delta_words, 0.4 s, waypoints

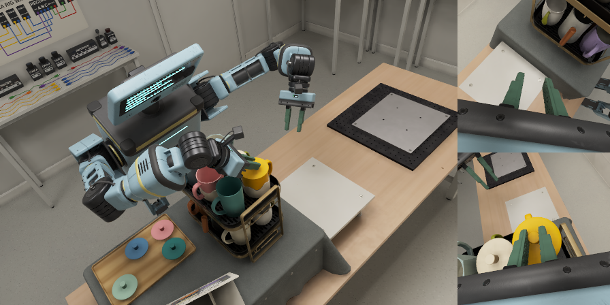R -46 692 656, 60 71 37, 52 1 -86, 17. L 94 784 888, -23 82 -53, -92 0 40, 31. Base. Camera 1237, -11 69 71, 99 16 0

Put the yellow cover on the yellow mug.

R up 1 ccw 1 open 17 L left 1 up 1 tipaway 0 B500500500
